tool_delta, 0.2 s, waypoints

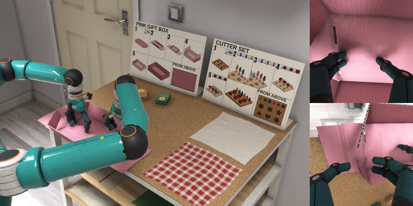R -139 813 1086, -17 98 14, -75 -22 63, 44, tips 0 -32 129, 12 30 130, -12 29 130. L -319 879 1225, 0 100 1, 77 1 -64, 69, tips 0 44 144, 12 -43 145, -12 -43 145. Base. Camera 897, 0 53 85, 100 0 0

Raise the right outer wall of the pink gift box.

R521479494490501500499t500500500i500500500m500500500 L500500514500499500504t500504501i500499500m500500501 B500500500
